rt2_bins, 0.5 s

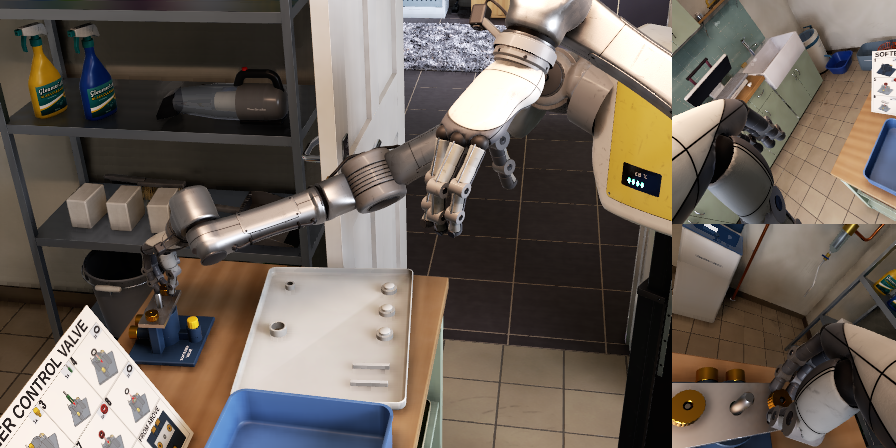R 559 -810 106, 0 0 -100, 5 -100 0, 15, tips 16 35 134, 27 66 134, 7 68 135, -11 47 60. L 653 6 626, 0 0 -100, -100 0 0, 104, tips 9 10 133, 25 -112 135, 7 -113 135, -11 -113 131. Base. Camera 1355 527 1096, -60 -63 -50, -70 71 -5

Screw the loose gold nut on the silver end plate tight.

0 127 127 127 128 128 124 212 124 95 144 131 143 134 129 145 136 128 128 128 128 128 128 128 128 128 0 128 128 128 128 128 128 128 128 128 128 128 128 128 128 128
